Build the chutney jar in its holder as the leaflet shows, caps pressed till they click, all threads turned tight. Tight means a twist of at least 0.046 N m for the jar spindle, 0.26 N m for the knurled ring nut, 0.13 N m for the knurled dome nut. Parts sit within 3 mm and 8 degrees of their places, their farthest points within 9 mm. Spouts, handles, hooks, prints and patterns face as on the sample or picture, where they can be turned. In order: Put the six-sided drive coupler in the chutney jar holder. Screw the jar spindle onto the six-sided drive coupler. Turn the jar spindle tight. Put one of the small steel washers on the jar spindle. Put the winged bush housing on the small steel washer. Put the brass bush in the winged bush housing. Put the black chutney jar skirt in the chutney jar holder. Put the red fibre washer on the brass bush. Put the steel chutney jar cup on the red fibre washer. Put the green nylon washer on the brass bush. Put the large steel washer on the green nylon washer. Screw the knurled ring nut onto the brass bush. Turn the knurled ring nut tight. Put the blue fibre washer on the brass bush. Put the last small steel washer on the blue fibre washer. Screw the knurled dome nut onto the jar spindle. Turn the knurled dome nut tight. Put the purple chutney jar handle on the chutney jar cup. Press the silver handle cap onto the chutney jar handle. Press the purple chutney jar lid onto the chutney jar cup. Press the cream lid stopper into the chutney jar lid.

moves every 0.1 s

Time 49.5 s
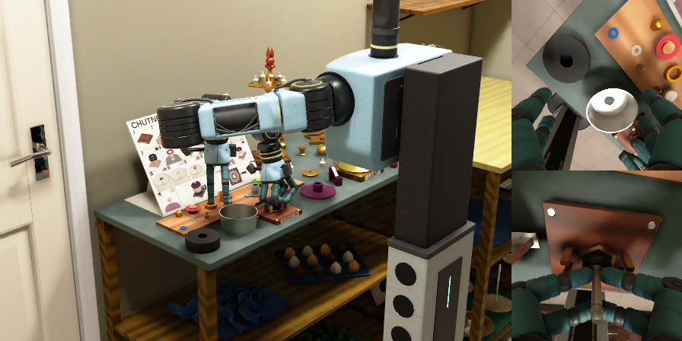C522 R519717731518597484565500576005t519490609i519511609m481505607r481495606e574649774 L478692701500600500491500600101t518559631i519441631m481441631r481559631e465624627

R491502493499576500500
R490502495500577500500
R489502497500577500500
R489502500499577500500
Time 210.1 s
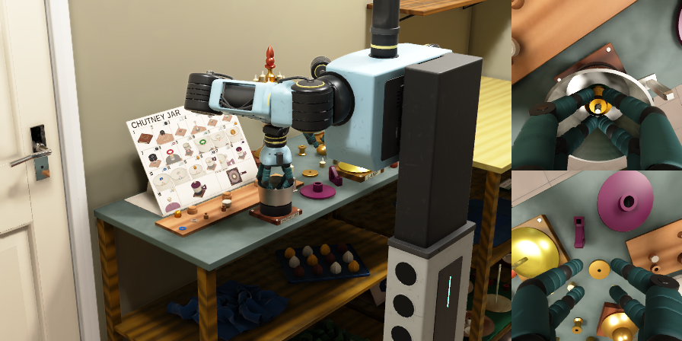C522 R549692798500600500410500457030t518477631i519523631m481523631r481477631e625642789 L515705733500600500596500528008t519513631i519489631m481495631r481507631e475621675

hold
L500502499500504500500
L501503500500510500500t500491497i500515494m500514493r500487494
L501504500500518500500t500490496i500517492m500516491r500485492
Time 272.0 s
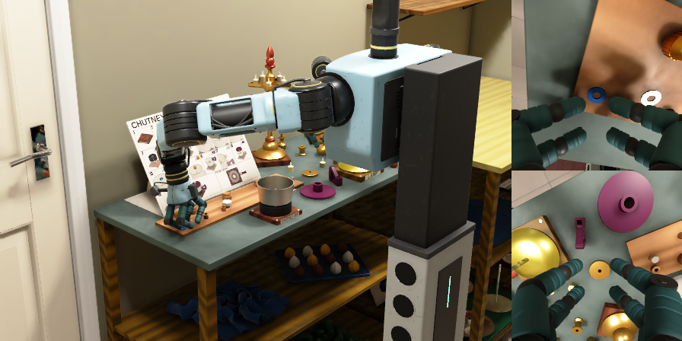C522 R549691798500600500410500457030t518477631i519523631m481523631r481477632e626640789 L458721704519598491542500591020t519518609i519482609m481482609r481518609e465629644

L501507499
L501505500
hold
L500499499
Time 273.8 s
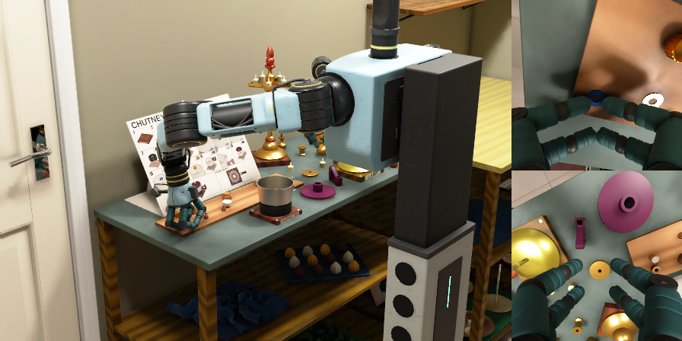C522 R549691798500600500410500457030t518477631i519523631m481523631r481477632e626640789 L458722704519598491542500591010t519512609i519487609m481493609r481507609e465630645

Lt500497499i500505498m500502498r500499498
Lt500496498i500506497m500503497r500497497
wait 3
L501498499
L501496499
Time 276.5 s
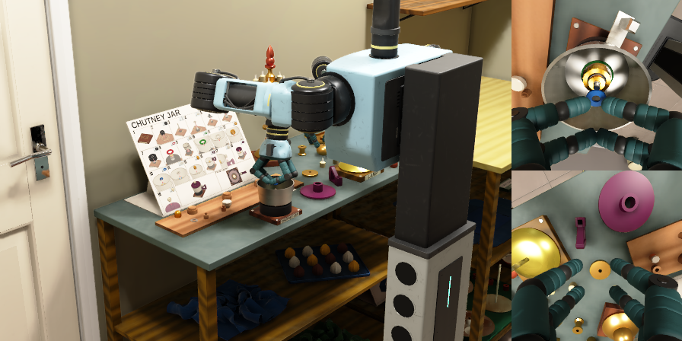C522 R549692798500600500410500457030t518477631i519523631m481523631r481477632e625640790 L513702729491598480591500459009t519512609i519487610m481493608r481506608e478621679

hold
hold
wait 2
L500501499501499500500
L499503499
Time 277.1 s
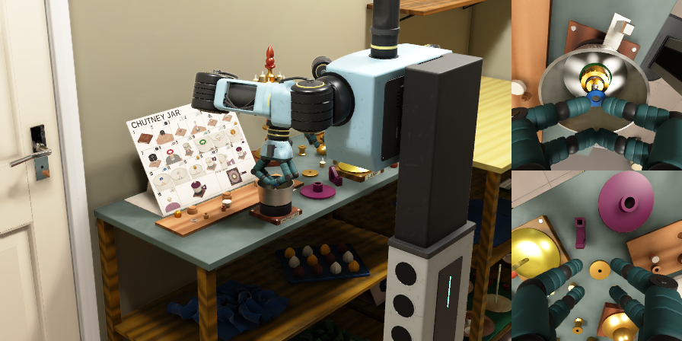C522 R549692798500600500410500457030t518477631i519523631m481523631r481477632e626640789 L513702729491598481590500457009t519512609i519487610m481493608r481506608e478622680

L499505498502500500500
L499506498
L499506498
L499506498
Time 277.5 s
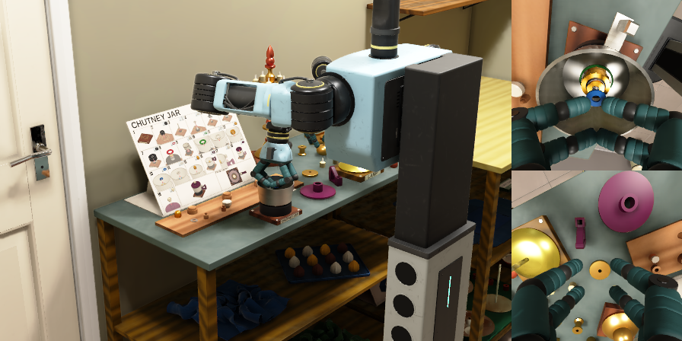C522 R549691798500600500410500457030t518477631i519523631m481523631r481477632e626640789 L513704729491598482590501457009t519512609i519487610m481493608r481506608e478622680

L500505499
L500505499
L500504499
hold
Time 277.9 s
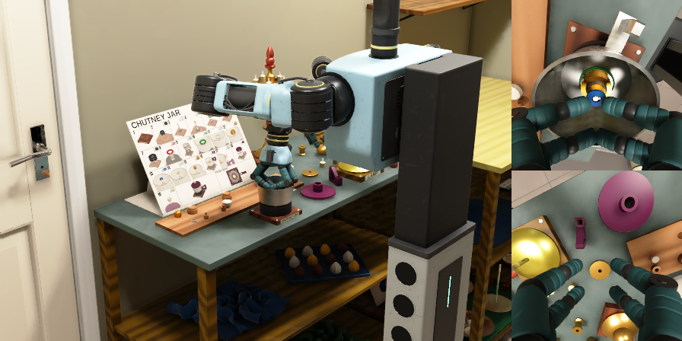C522 R549692798500600500410500457030t518477631i519523631m481523631r481477632e626640789 L513706729491598482590501457009t519512609i519487610m481493608r481506608e478623680

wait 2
Lt500497498
Lt500499499i500502498m500501499r500499499
Lt500501500i500499500m500499500r500501500
Lt500503500i500497500m500497500r500503500
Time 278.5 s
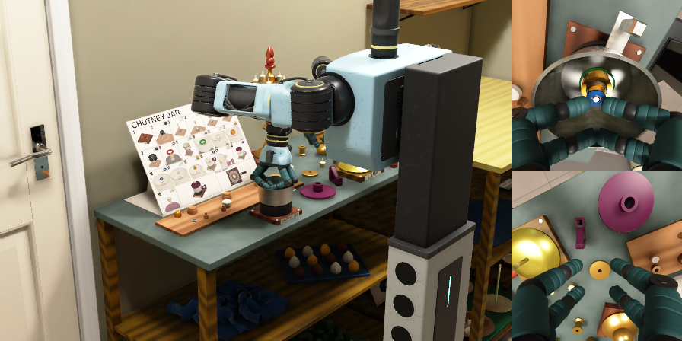C522 R549692798500600500410500457030t518477631i519523631m481523631r481477632e626640789 L513706729491598482590501457010t519512609i519486610m481493608r481507608e478624680

Lt500506500i500494500m500495500r500505500
Lt500506500i500497500m500492500r500508500
Lt500505500m500493501r500508501
Lt500504500i500500499m500494501r500507501
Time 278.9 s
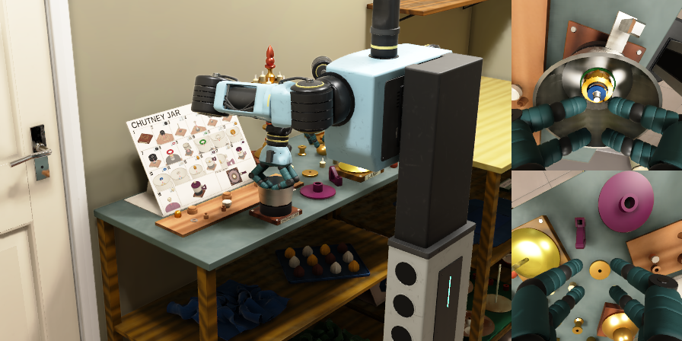C522 R549692798500600500410500457030t518477631i519523631m481523631r481477632e626640790 L513706729491598482590501457020t519518609i519483610m481486608r481514608e478623680

Lm500495501r500506502
L500498498t500501500m500496501r500505502
L500495498i500501500m500499501r500501501
L500487498t500498499i500504498m500503499r500497499
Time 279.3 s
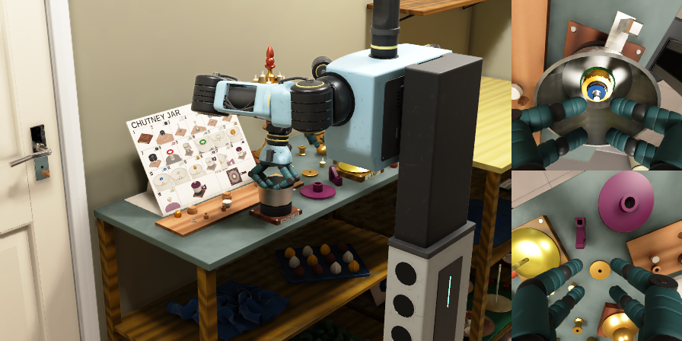C522 R549692798500600500410500457030t518477631i519523631m481523631r481477632e626640789 L513705729491598482590501457021t519520609i519483609m481483609r481517609e478623680

L500479498t500496498i500505497m500506497r500494497
L497478498
L491483496i500503499r500497499
L475490493500502500500i500500501m500500501r500500501
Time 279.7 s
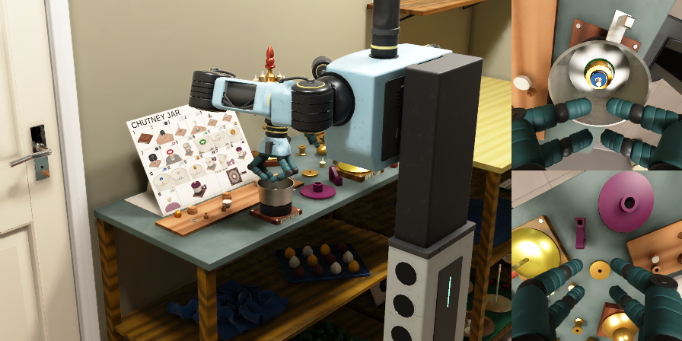C522 R549691798500600500410500457030t518477631i519523631m481523631r481477632e626640789 L511699729491598483590501457012t519516607i519488606m481488606r481512606e477620678

L457496489500503500500t500501501i500497502m500496502r500504502
L438499484500505500500t500502502i500494503m500494503r500506503
L426501480500506500500i500495502
L419509478499507500500
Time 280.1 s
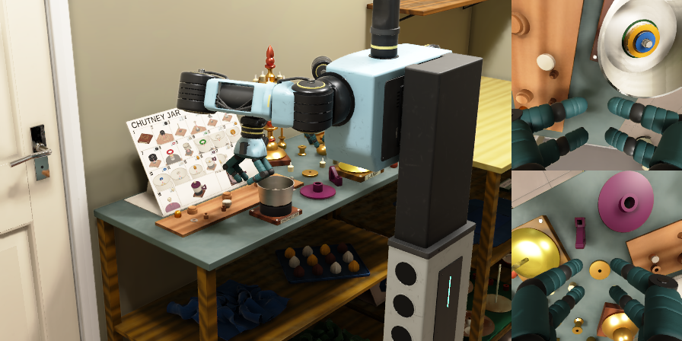C522 R549691798500600500410500457030t518477631i519523631m481523631r481477632e626640789 L492699724490598483588500452019t519518609i519483609m481483609r481517609e471618668

L417519478499507500500
L418532478499507500500r500501500e490511472
L422542479499507501500m500499500e494517480
L435540482500506501500e497516488
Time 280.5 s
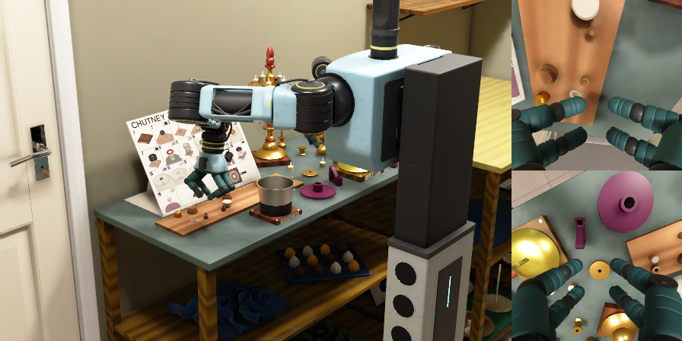C522 R549692798500600500410500457030t518477631i519523631m481523631r481477632e626641790 L467709717490598483584499446020t519518609i519482609m481482609r481518609e467621658

L452533486500505501500
L472520492
L487510496
hold
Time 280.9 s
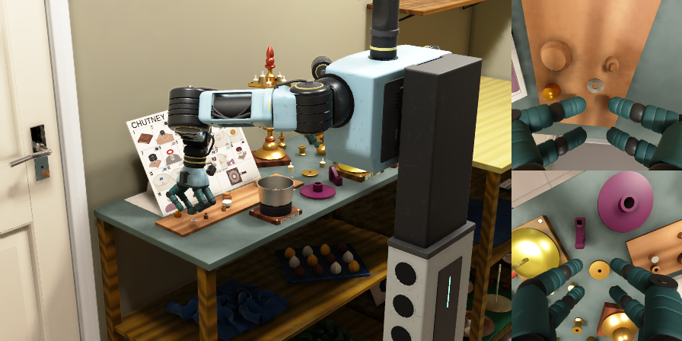C522 R549691798500600500410500457030t518477631i519523631m481523631r481477632e626641790 L457715715489598483582499443020t519518609i519482609m481482609r481518609e467625656

hold
hold
L501500499
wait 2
L500502499
L500504498
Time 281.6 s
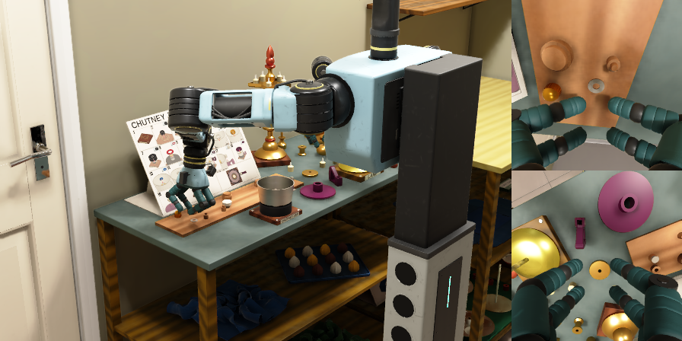C522 R549691798500600500410500457030t518477631i519523631m481523631r481477632e626641790 L457716715489598483582500443020t519518609i519482609m481482609r481518609e467625656

L499506498500500501500
L499507498
L500507498500501501500
L500506499
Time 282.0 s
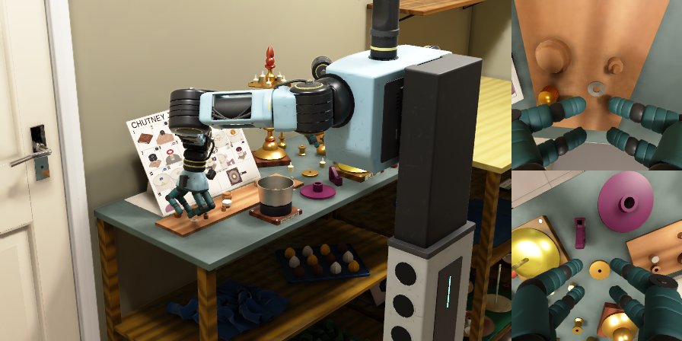C522 R549691798500600500410500457030t518477631i519523631m481523631r481477632e626641790 L457718714488598483582500443020t519518609i519482609m481482609r481518609e467626657

L500506499
L500506499
L500506499
L501506499
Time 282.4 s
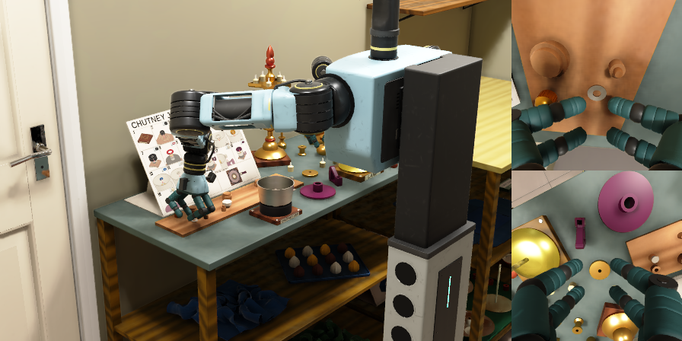C522 R549691798500600500410500457030t518477631i519523631m481523631r481477632e626641790 L457720714488598483582500443020t519518609i519482609m481482609r481518609e467627657

L501507499
L501507499
L500507499
L500506499
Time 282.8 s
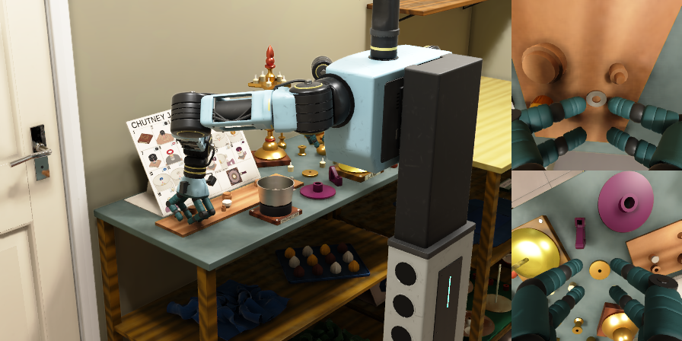C522 R549691798500600500410500457030t518477631i519523631m481523631r481477632e626641790 L457722714488598483582500443019t519518609i519483609m481482609r481518609e468628658

hold
L500499499
hold
hold
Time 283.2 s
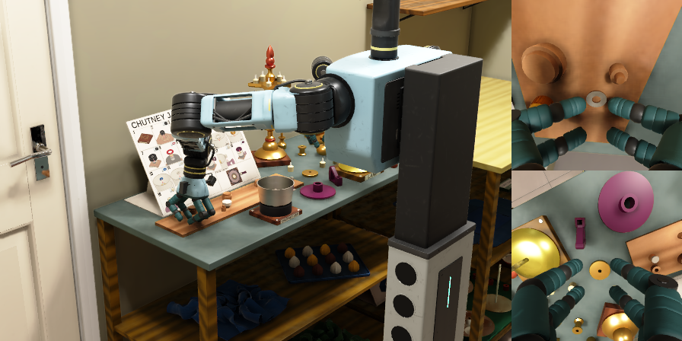C522 R549692798500600500410500457030t518477631i519523631m481523631r481477632e625641790 L457722714488598483582500442020t519518609i519482609m481482609r481518609e468629658

Lt500500501i500499501
hold
hold
L501500499t500495500i500505500m500505500r500495500
hold
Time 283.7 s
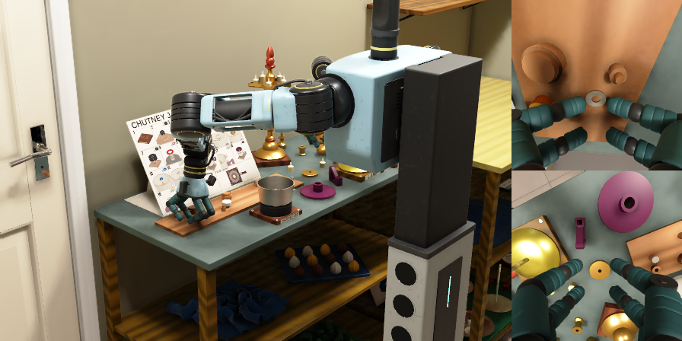C522 R549691798500600500410500457030t518477631i519523631m481523631r481477632e626641790 L457722714488598483582500443016t519515609i519484609m481484609r481516609e468628658

Lt500495500i500505500m500505500r500495500
Lt500495500i500505500m500505500r500495500
Lt500495500i500505500m500505500r500495500
Lt500500499i500501500m500505500r500495500
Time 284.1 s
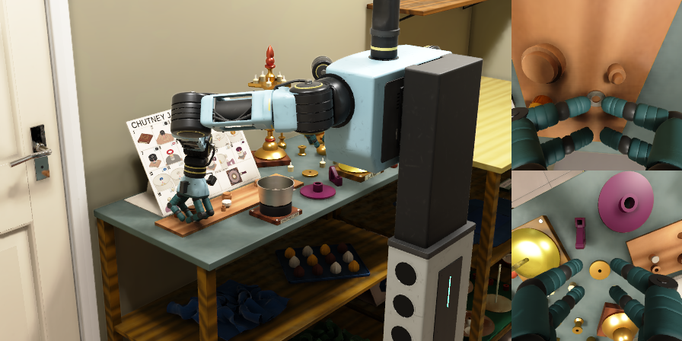C522 R549691798500600500410500457030t518477631i519523631m481523631r481477632e626641790 L457722715488598483582501443009t519512610i519487610m481490609r481510609e468628658

Lt500500499m500505500r500495500
Lm500505500r500495500
Lt500498499i500502498m500500499r500499499
Lt500497498i500504497m500502497r500498497
Lt500496497i500506496m500503496r500497496
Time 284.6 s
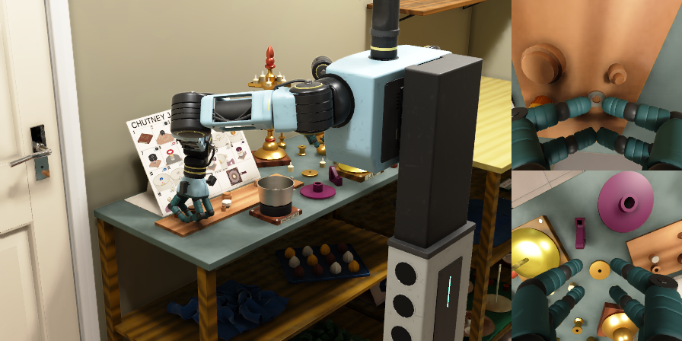C522 R549691798500600500410500457030t518477631i519523631m481523631r481477632e626641790 L457722715488598483582501443009t519512609i519487609m481493608r481507608e468628658

Li500506497
Lt500496498m500503498
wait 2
L500498499
L500496499
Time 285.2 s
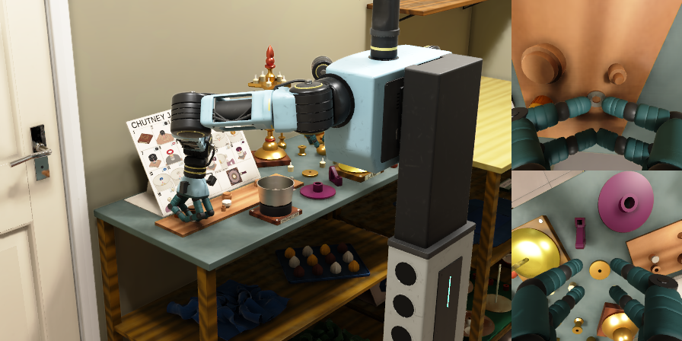C522 R549691798500600500410500457030t518477631i519523631m481523631r481477632e626641790 L457722715488598483582501443009t519512609i519487610m481494607r481506607e468628658

L500492499
L501488499
L505479500500499500500
L512471502
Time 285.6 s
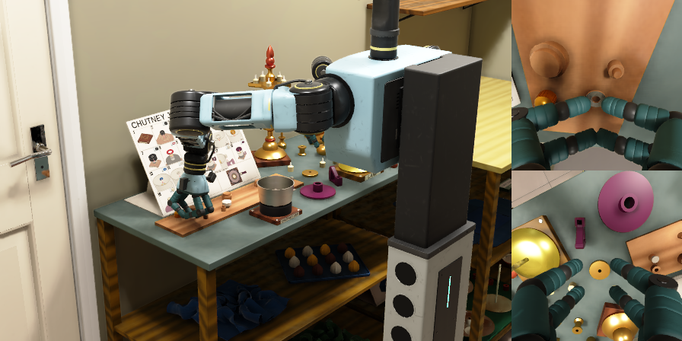C522 R549691798500600500410500457030t518477631i519523631m481523631r481477632e626641790 L457719715488598483582501443009t519512609i519487610m481494607r481506607e467627657

L529463506499497500500
L547459511500496500500
L565459516500494500500
L577461518500493500500
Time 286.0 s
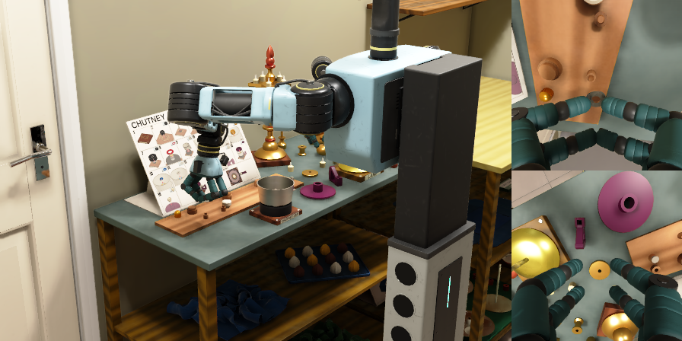C522 R549691798500600500410500457030t518477631i519523631m481523631r481477632e626641790 L469707718488598483584501446009t519512609i519487610m481494607r481506607e467621658

L583470519499492500500
L585478520499492499500
L584489519499493499500e521499545
L579495518500493499500
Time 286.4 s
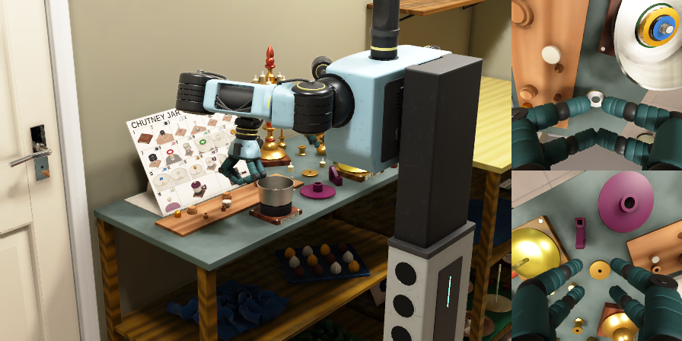C522 R549691798500600500410500457030t518477631i519523631m481523631r481477632e625641790 L495699725489598481588501453009t519512609i519487610m481494607r481506607e471619669

L565500514
L547504510500496499500
L527509505
L513512501
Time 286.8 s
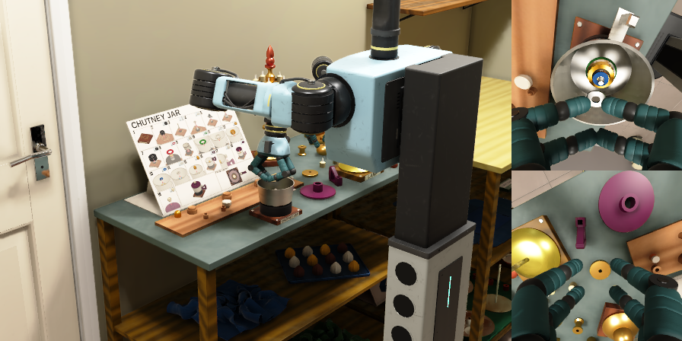C522 R549692798500600500410500457030t518477631i519523631m481523631r481477632e625641790 L512700729490598481590500457009t519512609i519487610m481494607r481506607e478620679

L504510499
hold
L500502499501500500500
hold
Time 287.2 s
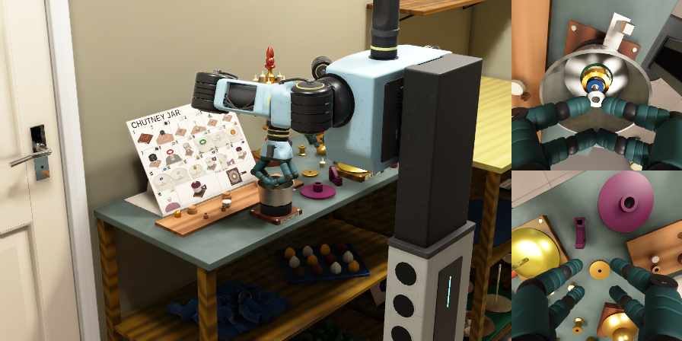C522 R549691798500600500410500457030t518477631i519523631m481523631r481477632e625641790 L513702729491598481591500458009t519512609i519487610m481494607r481506607e478622680

hold
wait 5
L499501498
L499503497501500501500
L499506497502500502500
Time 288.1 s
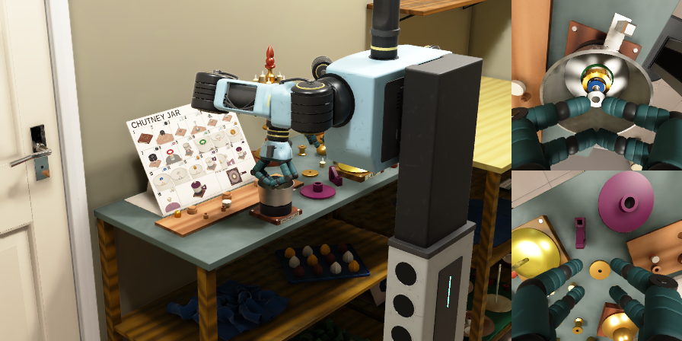C522 R549692798500600500410500457030t518477631i519523631m481523631r481477632e625641790 L513703729491598481591500458009t519512609i519487610m481494607r481506607e478622680

L500507497502500503500i500507495
L500507498
L500507498
L500506498
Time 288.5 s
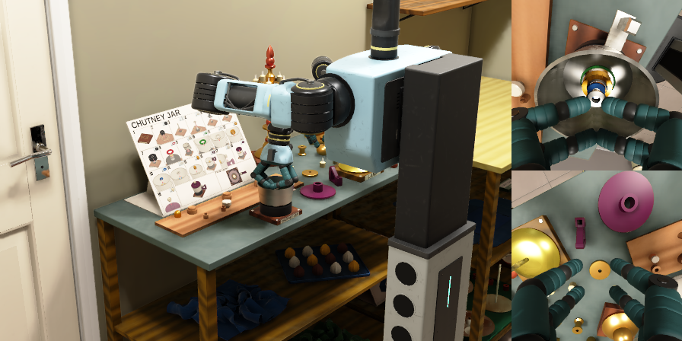C522 R549691798500600500410500457030t518477631i519523631m481523631r481477632e625641790 L513705729488598483591503458009t519512609i519487610m481494607r481506607e478622680

hold
L500500499
L500499498
hold
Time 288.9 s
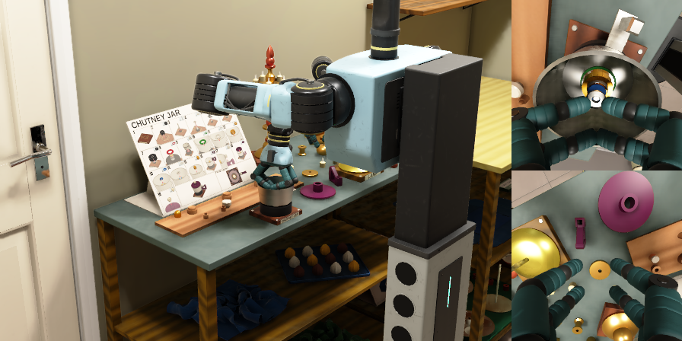C522 R549692798500600500410500457030t518477631i519523631m481523631r481477632e625641790 L513705729489598483591503458009t519512609i519487610m481494607r481506607e478623680

hold
hold
hold
L500500499
hold
L501502500
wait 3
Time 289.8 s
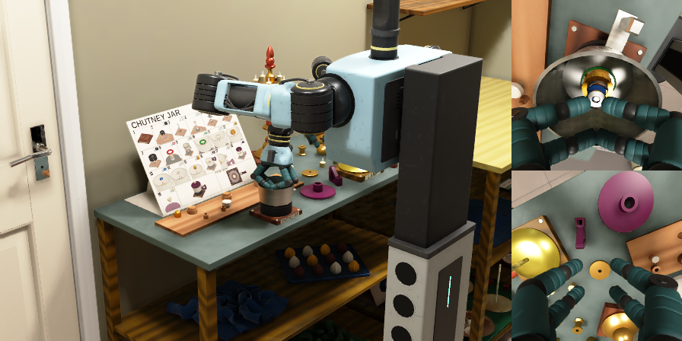C522 R549691798500600500410500457030t518477631i519523631m481523631r481477632e625641790 L513705729489598483591503458009t519512609i519487610m481494607r481506607e478623680

L500500499
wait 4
Lt500498499i500504497m500501499r500499499
Lt500501500i500501500m500499500r500500499
Lt500502500i500498500m500498500r500502500
Lt500505500i500495500m500496500r500504500
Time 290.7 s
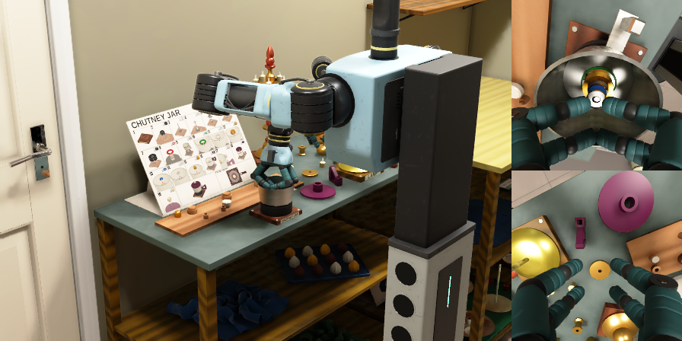C522 R549692798500600500410500457030t518477631i519523631m481523631r481477632e625641790 L513705729488598483591503458010t519512609i519487610m481492607r481507607e478623681

Lt500506500m500492501r500508501
Lt500506500i500498499r500508501
Lr500506501
Lr500505501
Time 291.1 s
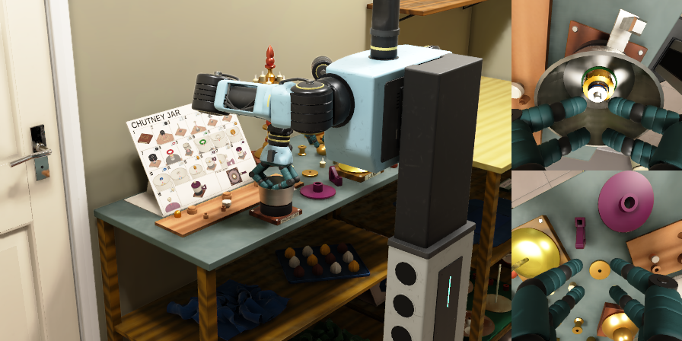C522 R549692798500600500410500457030t518477631i519523631m481523631r481477632e626641790 L513705729488598483591503458020t519519609i519483609m481485608r481514608e478623681

Lm500498501r500504502
L501498498
L501493498t500499499i500503498m500502499r500499499
L500484498t500496498i500505497m500505497r500495498
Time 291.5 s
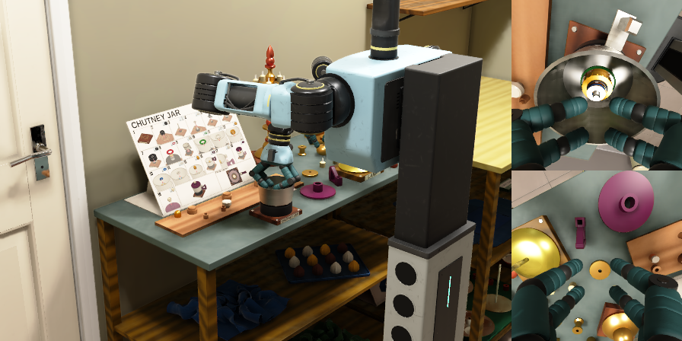C522 R549692798500600500410500457030t518477631i519523631m481523631r481477632e626641790 L513704729488598483591503458018t519519608i519484608m481485608r481516608e478623681

L500475498
L499467498m500503498
L500468498t500500502i500497502m500496502r500504502
L500473499t500501502m500495503
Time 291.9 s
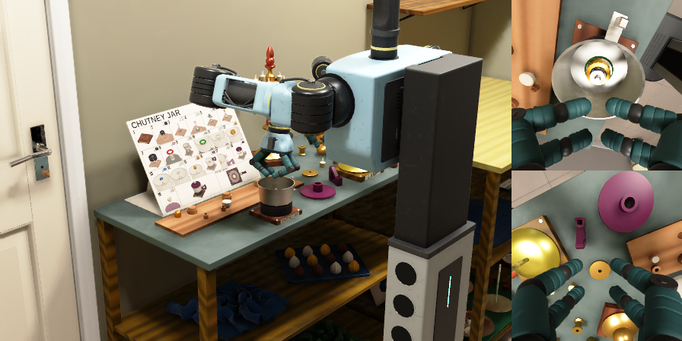C522 R549691798500600500410500457030t518477631i519523631m481523631r481477632e626641790 L513695729488598483591504458014t519516608i519486607m481487607r481513607e477618679

L500482499
hold
hold
hold
